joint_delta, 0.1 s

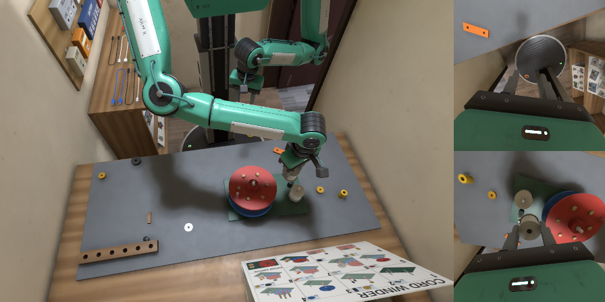R joints 53 1 -79 70 -128 86 50, 554 99 160, 0 0 -100, 30 -96 0, 44. L joints 3 16 -62 127 11 -114 33, 245 29 182, 0 0 -100, -55 -83 0, 44. Torso joints 846. Base. Camera 878 -197 851, -54 14 -83, 24 97 0

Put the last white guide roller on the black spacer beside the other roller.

R496470493472493491507488 B500500500
